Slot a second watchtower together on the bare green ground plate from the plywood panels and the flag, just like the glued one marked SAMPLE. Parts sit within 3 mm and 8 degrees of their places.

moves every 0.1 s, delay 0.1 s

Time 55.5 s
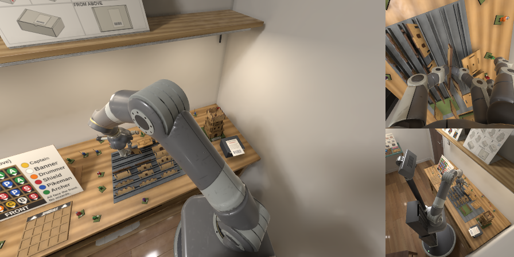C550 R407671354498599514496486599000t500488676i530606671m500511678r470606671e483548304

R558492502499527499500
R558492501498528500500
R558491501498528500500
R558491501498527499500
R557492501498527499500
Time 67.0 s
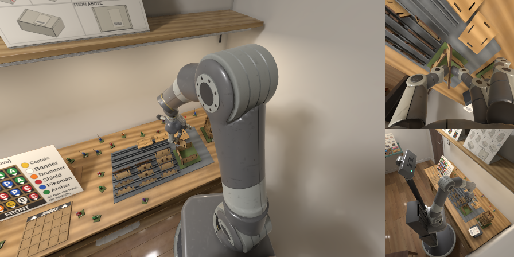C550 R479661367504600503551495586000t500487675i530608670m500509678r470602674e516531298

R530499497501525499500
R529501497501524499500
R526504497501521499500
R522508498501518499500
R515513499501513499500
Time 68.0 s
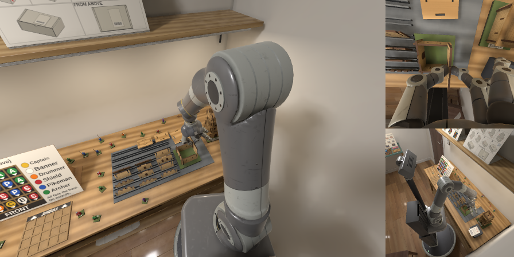C550 R500668365507600503590493542000t500487675i530608670m500509678r470602674e519529297

hold
R500501501501500498500
R499502501501500497500
R499503500
R500503500500500499500
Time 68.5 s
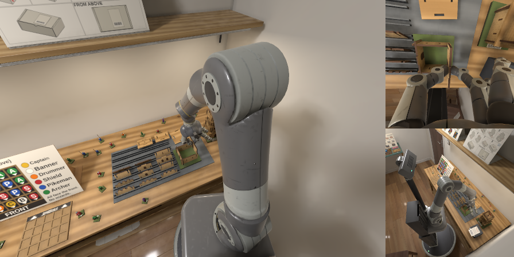C550 R499668365510599504590490542000t500487675i530608670m500509678r470602674e518530297

R501504500
R500505500
R499505500
R500505500
R500506500
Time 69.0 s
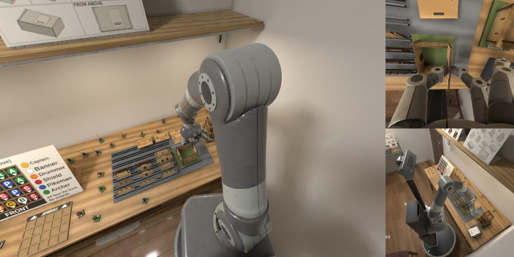C550 R499671365510599504590489542000t500487675i530608670m500509678r470602674e516531299

R500506500
R500505500
R500505500
R500505499e502501505
R500505500
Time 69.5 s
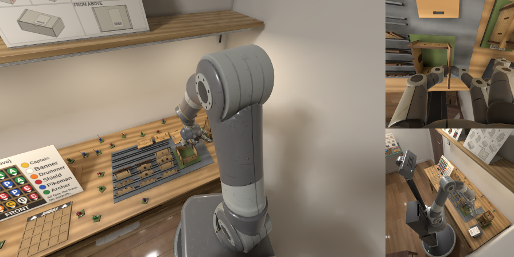C550 R499674366510599504590489542000t500487675i530608670m500509678r470602674e515532301

R501505500
R500506500
R500506500
R501505500
R501505500
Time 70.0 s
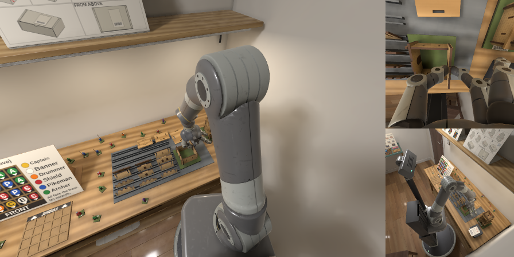C550 R499678365510599504590489542000t500487675i530608670m500509678r470602674e515533303

R500505500
R500506500
R500506499
R500505499
R500505500
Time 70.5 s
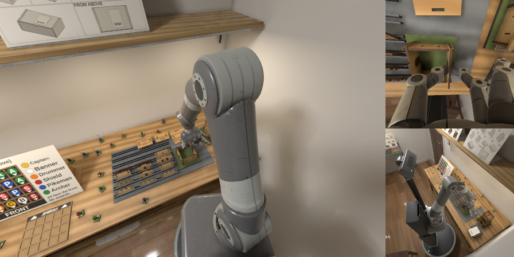C550 R499681365510599504590489542000t500487675i530608670m500509678r470602674e514534305

R500505500
R500505500
R500505500
R500505500
R500505500
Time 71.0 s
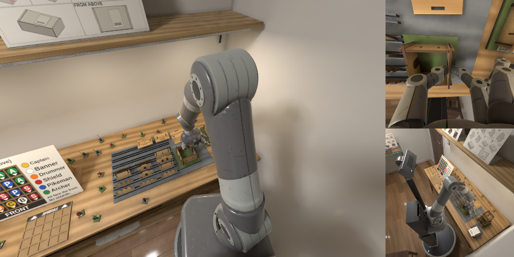C550 R499684365510599504590489542000t500487675i530608670m500509678r470602674e513535307

R500504500
hold
hold
Rt500509496m500484493r500505497
Rt500503499m500495498r500502499
Rt500499500m500501500r500501500
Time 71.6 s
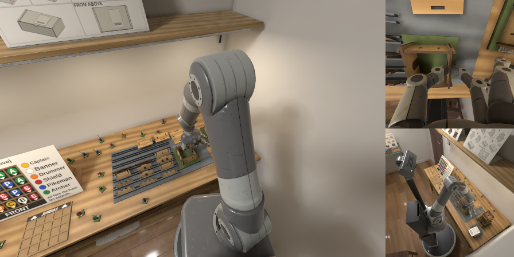C550 R499685366510599504590489542000t500487675i530608670m500510678r470602674e512536308

Rt500498500m500502500r500499500
Rt500497500m500503500
Rt500496500m500503500
Rt500494500i500508494m500506500r500512493
Rt500496500i500511492r500516489
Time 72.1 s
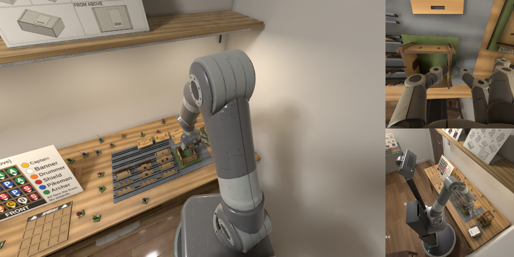C550 R499685365510599504590489542007t500483675i530608670m500514678r470602674e512536308

Ri500509494
Rr500506496
Ri500506495r500513489
Ri500508493r500511491
R500498500r500508493
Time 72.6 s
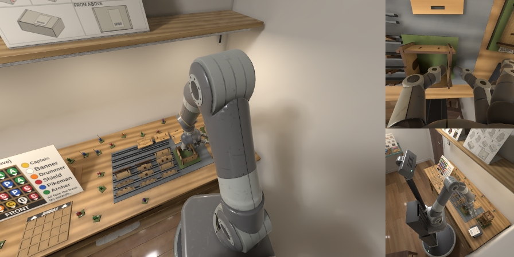C550 R499685366510599504590489542015t500480676i530619662m500518678r470619662e512536308

R500490500
R500480501i500502498
R495470508r500502498
R488468518500499500500t500495501m500504500
R478482532500498501500t500487501m500512500
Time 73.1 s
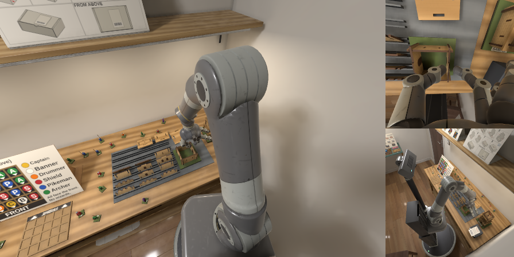C550 R497675368510599504590489542015t500480676i530624657m500518678r470622659e514533304

R471499543499498501500t500479500m500520500
R469509547499498500500t500474500m500525500
R469512547500498501500t500472500m500528500
R471515543501498501500t500475500m500524500
R474520539501498501500
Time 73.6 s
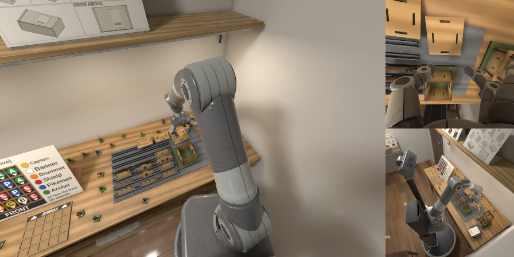C550 R482676392509600503589491546075t500451677i530625657m500549679r470622659e507543317

R481526527
R490529515501499501500t500496499
R496526507
R499519503
R501510500
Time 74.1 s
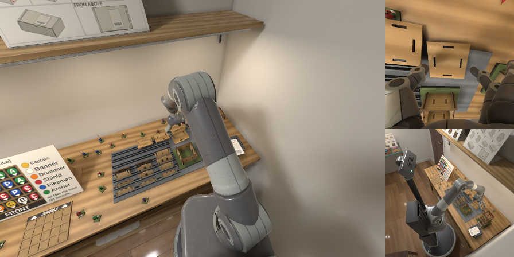C550 R474690402508600503588491547098t500438676i530625657m500560679r470622659e500557330

hold
hold
R500500500
R500501500
R500505500
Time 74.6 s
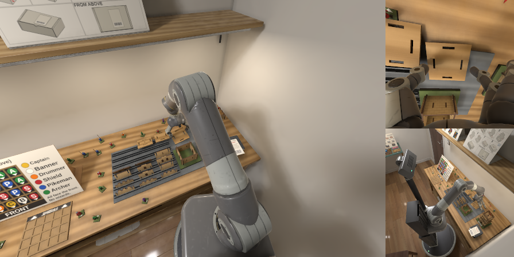C550 R475691402508600504588491547099t500438676i530625657m500560679r470622659e500558330

R501510501500500501500
R501512501
R501510500
R500505500
hold
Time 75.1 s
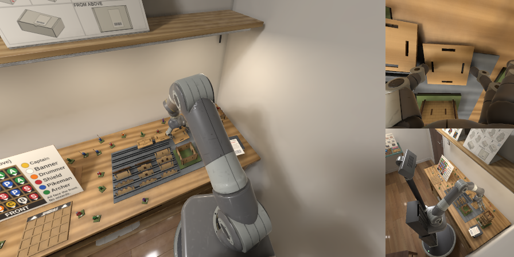C550 R475696402507600504588492547099t500438676i530625657m500560679r470622659e499561332

hold
Rt500506500m500497499
Rt500507500m500496499
Rt500506500m500496499
Rm500495500
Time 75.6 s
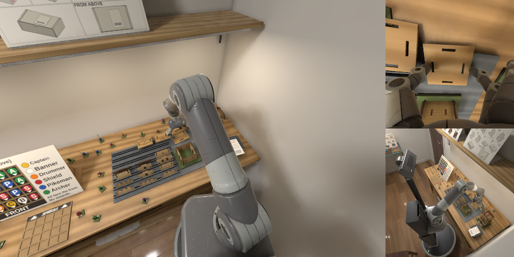C550 R475696403507600504588492547092t500442676i530625657m500557678r470622659e499561332

Rm500494500
hold
Rt500503500m500495500
Rt500505500m500494500
hold
Rt500505500m500495500
Ri500499501m500493500r500502498
Rt500513499i500494505m500480498r500499501
Rt500522498i500493506m500467495r500495504
Rt500524497i500492506m500464493r500492506
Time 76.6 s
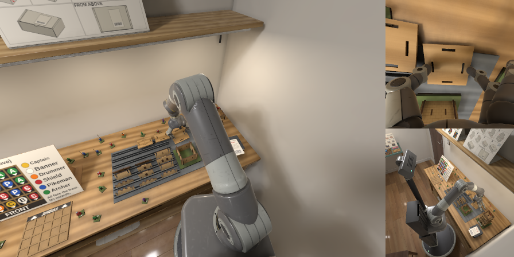C550 R475696403507600504588492547083t500445676i530624657m500551678r470622660e499561332

Ri500492506r500491507
Ri500492506r500492506
Ri500492505r500492505
Ri500492505r500494504
Ri500492505r500495503
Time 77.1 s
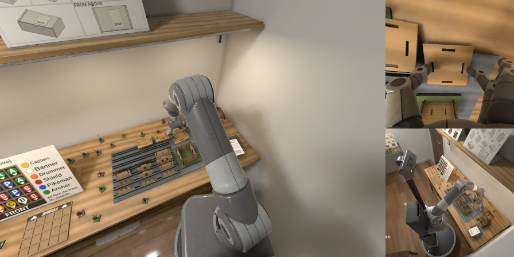C550 R475696403507600504588492547083t500445676i530611667m500551678r470610669e499561332

R500499500i500492505r500494503
R500490500i500492505r500495503
R500478499i500492504r500496502
R502463496500495500500r500496502
R504455491499490500500
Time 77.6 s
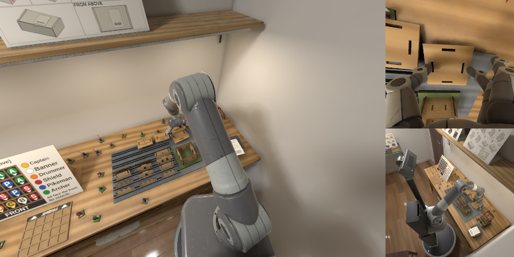C550 R475691402507600504588492547083t500445676i530599675m500551678r470602673e500558330

R506460483499482501500i500498501r500497501
R507473477499476501500
R509486475498474500500r500497501
R509494475498473500500
R509498474498473500500e520488490
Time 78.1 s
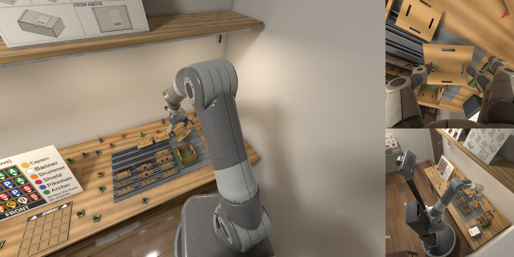C550 R478674393504600505565493576083t500445676i530595676m500551678r470597675e510544319

R508498474498473500500e519489491
R509498475498473500500e515489490
R509498475498474500500
R509499475498474501500
R508498475497474501500
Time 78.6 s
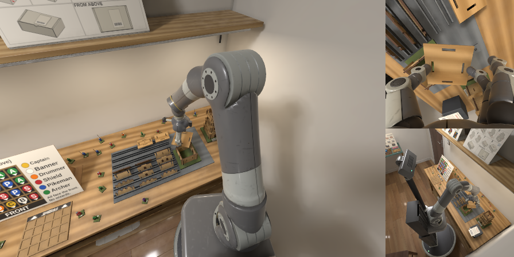C550 R483673378501600504517496598084t500444676i530595676m500551678r470596676e519537312

R508499475497474500500
R508500477498475500500
R507501480499478500500
R506503483499483500500
R504508489499489500500
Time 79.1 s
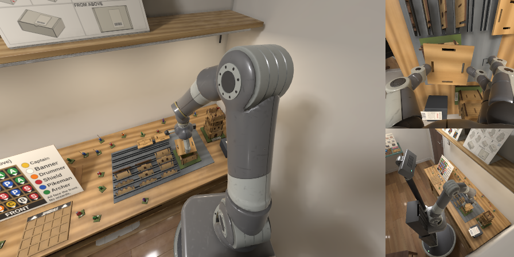C550 R487672366499600502472498596084t500444676i530595676m500551678r470596676e526532306

R502512494498494500500
R501508498
hold
hold
hold
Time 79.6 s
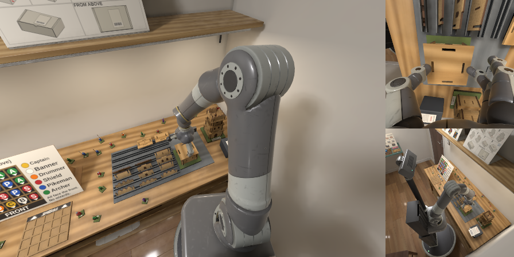C550 R489676362499600500458500591084t500444676i530595676m500551678r470596676e526533308

hold
R500501500
R500502500
R500502500
R501502500
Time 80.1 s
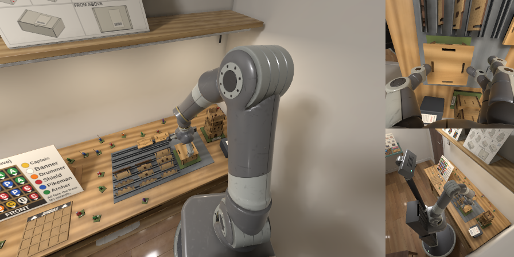C550 R489677362499600500458500591084t500444676i530595676m500551678r470596676e526533308

R501504499
R500505500
R500505500
R500503500
R500502500
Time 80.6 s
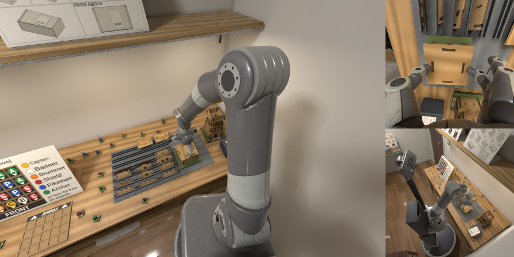C550 R489679362499600500458500591084t500444676i530595676m500551678r470596676e526534310

hold
hold
R500500500
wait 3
Rt500523498r500499501
R500501500t500519498i500505497m500472495r500504498
Rt500504500i500517491m500493500r500517491
Rt500491500i500522487m500511500r500522486
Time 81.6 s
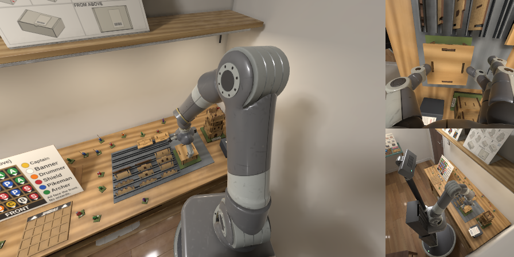C550 R489679362499600500458500591084t500443676i530596676m500551678r470596676e526534310

Rt500488500i500520486m500515500r500521486
Rt500487499i500513490m500518499r500513490
Rt500489499i500510492m500511499r500509493
Rm500503500
Rt500500499m500499500
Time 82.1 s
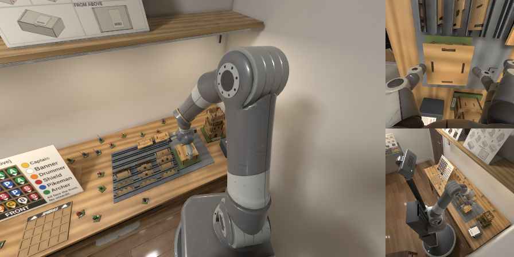C550 R489679362499600500458500591113t500431676i530622659m500567678r470622659e526534310

Rt500502500
Rt500503500
hold
R500499500
R500493500
R499485500
R485485500
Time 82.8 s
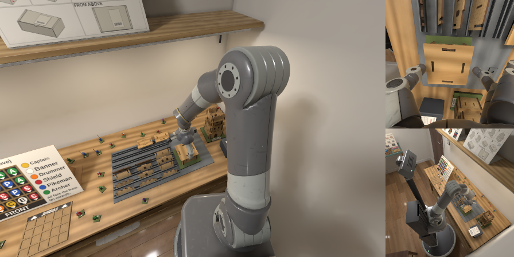C550 R489679362499600500458500591111t500432675i530625657m500566678r470625657e526534309

R467492501t500501500m500497500
R454499502500501500500t500510500m500488500
R449503501t500511500m500487500
R450505500500501500500t500510500m500487500
R453507501500501500500t500507500m500487500
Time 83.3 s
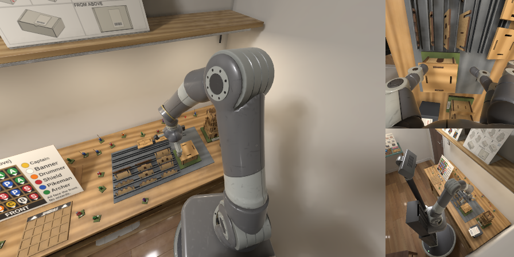C550 R470674362499600500459500591096t500438676i530625657m500557678r470625657e519536311

R460510501500501500500t500505500m500488500
R469513501t500506500m500488500
R481515500t500508500m500488500
R492515500t500512500m500488500
R498509500t500512500m500488500
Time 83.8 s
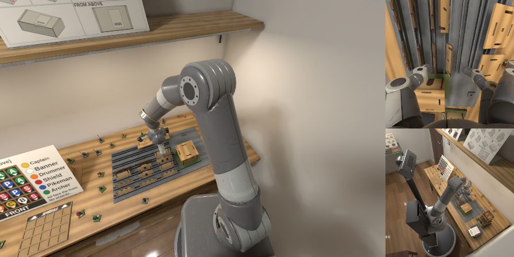C550 R451680362500600499460501592072t500446676i530625657m500541678r470625657e506544317

Rt500512500m500488500
Rt500512500m500489500
Rt500512500m500489500
Rt500512500m500495500
Rt500512500m500496500
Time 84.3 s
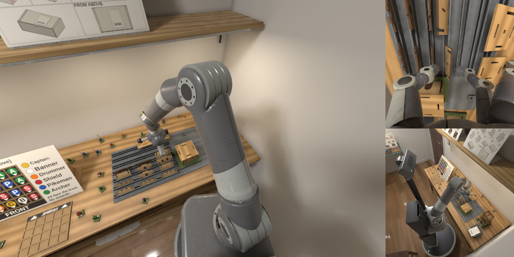C550 R450683362500600500460500592035t500464676i530625657m500522678r470625657e505545318

Rt500512500
Rt500501500i500499501m500495499r500499500
Rt500505498i500497503m500487496r500497503
Rt500504500i500499500m500500501r500500499
Rt500506498i500499501m500495498r500499501
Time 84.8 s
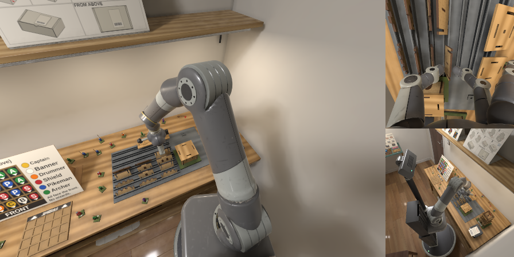C550 R450683362499600500460500592016t500475675i530624657m500515677r470624658e505545318

Rt500501501i500502498m500507502r500501499
R500504500t500501501r500503497
R501511500r500505496
R501515500501501499500i500502498r500504496
R500515500
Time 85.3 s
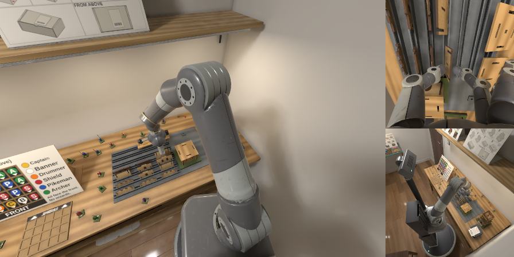C550 R450685363500600500460500592015t500479676i530622659m500517678r470622660e505546319

R501510498500500500500r500501499
R502504496
R503500495t500505500i500502498m500495500
R502498494
R502499496t500505500m500495500
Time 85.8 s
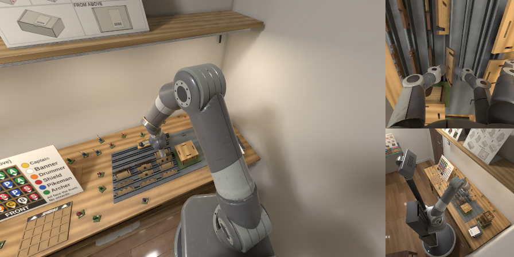C550 R451690361500600500461500592014t500480676i530622659m500518678r470625657e503547320

Rt500505500i500503497m500495500
Rt500505500m500495500
Rt500505500m500495500
Rt500502499i500503497m500496498
Rt500507496i500501499m500488494r500495504
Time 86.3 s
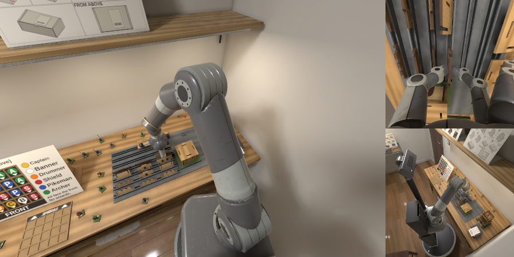C550 R451689360500600500461500592002t500486676i530621660m500512679r470625657e503547320

Rt500511494i500497503m500481490r500493506
R500494500t500513494i500493505m500481490r500493506
R500483500i500492506m500481491r500492506
R501469499i500492506r500492506
R503456499i500492505r500492506
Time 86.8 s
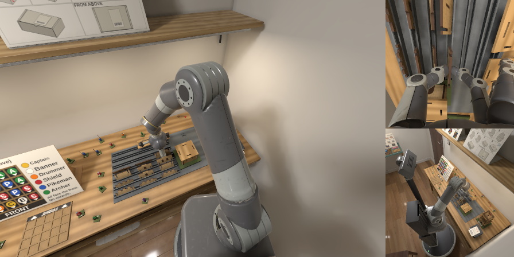C550 R451686360500600500461500592000t500487675i530614666m500510677r470617663e505545318

R509449498500500500500r500492505
R519448496501500501500r500492505
R534462493502499501500i500494503r500493504
R549484490502499501500i500493504r500492504
R556500488503499501500
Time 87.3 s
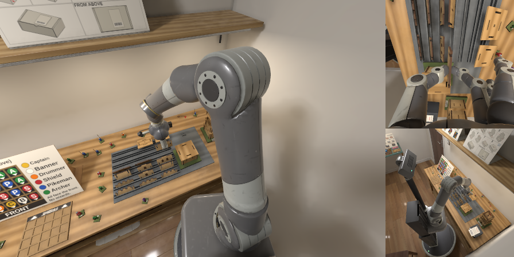C550 R460661358498600503460497592000t500487675i530605671m500510677r470605671e517532302

R557506488503499501500i500494503r500494503
R552507488503499501500i500497501r500494502
R544508491502499500500
R531511494501500500500i500497501r500497501
R517514496501500500500
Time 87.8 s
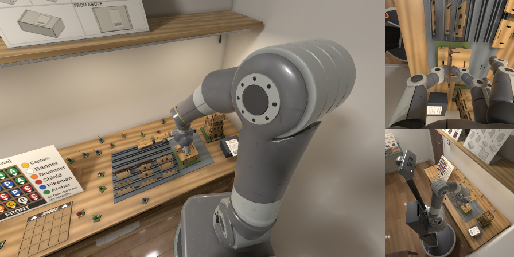C550 R486663353495600509459490591000t500487675i530597675m500510677r470596676e528525287

R507512498
hold
R500501500
hold
hold
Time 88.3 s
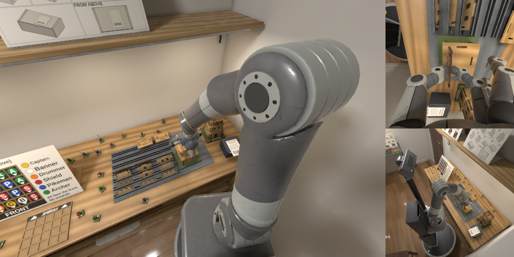C550 R493668351495599510458489590000t500487675i530595676m500510677r470594676e529525288

hold
R500501501499500499500
R500503501498500499500
R500504501
R501504500
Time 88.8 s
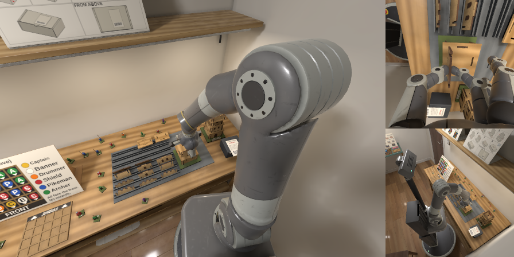C550 R493669351496600508458491590000t500487675i530595676m500510677r470594676e529526289

R501504500
R500505500
R500505500
R500503499
hold
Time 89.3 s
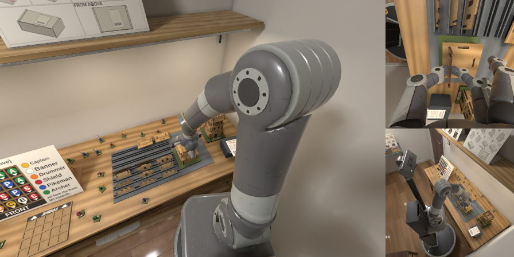C550 R493672351496600508458491590000t500487675i530595676m500510677r470594676e528526292

R500500500
hold
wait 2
Rt500506497m500490496
Rt500501500m500499500
Rt500498500m500501500
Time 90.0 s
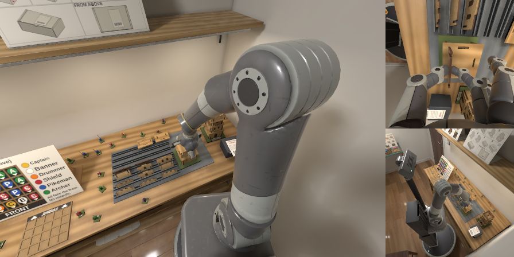C550 R493672352496600508458491590000t500487675i530595676m500510678r470594676e528526292

Rt500497500m500503500
Rt500496500m500503500
Rt500495500i500509496m500505500r500509496
Ri500519490r500516491
Rt500497500i500520489r500517491
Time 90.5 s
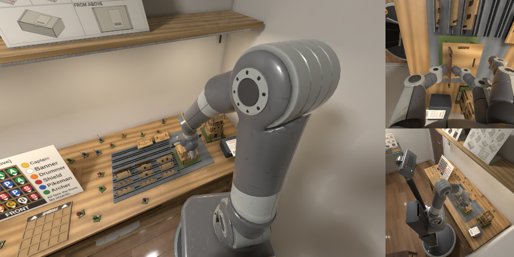C550 R493672351496600508458491590010t500482676i530599674m500515678r470599674e528526292

Ri500515490m500502500r500516490
Ri500509493r500513491
Rr500511491
R500499500i500506495r500508493
R500494500
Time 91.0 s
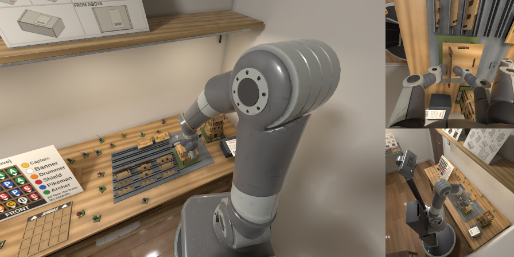C550 R493672351496600508458491590014t500480676i530617664m500518678r470621660e528526292

R500486500i500505496
R495476499i500505496r500501499
R486468499i500505496
R472475497499500500500
R457494496498501499500
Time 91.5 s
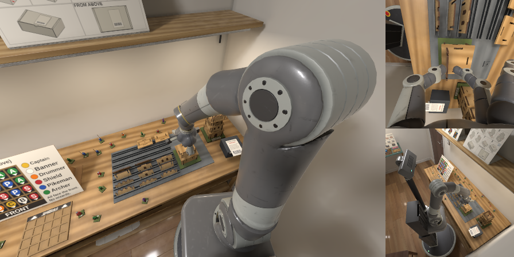C550 R489660351496600508459491591014t500480676i530623659m500518678r470624657e529524284

R448509496i500502498
R446515495498500499500i500501499
R447515493498500499500
R447515494498501500500
R447515495498501500500
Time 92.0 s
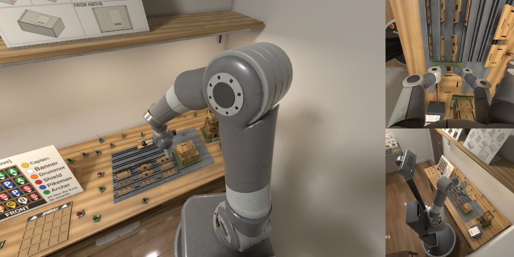C550 R460665348499600504460496591014t500480676i530625657m500518678r470624657e519529296

R447515495
R449515494499500500500
R451515494499500500500e470522520
R457517496499500500500e473522517
R467519497499500501500
